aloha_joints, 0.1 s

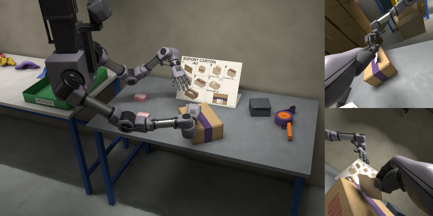R joints 46 -4 49 92 -79 -85, 640 37 953, 12 84 -53, 7 53 85, 0, tips 15 42 123, 21 53 125, 5 52 125, -12 43 56, -28 40 51. L joints 29 27 103 71 -100 -42, 536 270 969, 7 -16 -99, -36 92 -17, 30, tips 56 -104 75, 30 -143 97, 5 -153 102, -20 -145 97, -44 -122 85. Torso joints 424. Base. Camera 719 -1645 2043, -13 84 -54, 99 11 -7
[0.506, 0.463, 1.803, 1.242, -1.743, -0.735, 0.31, 0.056, -0.104, 0.075, 0.030, -0.143, 0.097, 0.005, -0.153, 0.102, -0.020, -0.145, 0.097, -0.044, -0.122, 0.085, 0.808, -0.061, 0.857, 1.598, -1.385, -1.490, 0.00, 0.015, 0.042, 0.123, 0.021, 0.053, 0.125, 0.005, 0.052, 0.125, -0.012, 0.043, 0.056, -0.028, 0.040, 0.051, 0.424, 0.000, 0.000, 0.000]

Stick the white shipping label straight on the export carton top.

[0.501, 0.444, 1.794, 1.221, -1.741, -0.749, 0.31, 0.056, -0.104, 0.075, 0.030, -0.143, 0.096, 0.005, -0.153, 0.102, -0.020, -0.145, 0.097, -0.044, -0.122, 0.085, 0.844, -0.038, 0.722, 1.633, -1.413, -1.588, 0.00, 0.015, 0.050, 0.121, 0.021, 0.049, 0.123, 0.005, 0.048, 0.123, -0.012, 0.042, 0.056, -0.028, 0.040, 0.051, 0.424, 0.000, 0.000, 0.000]
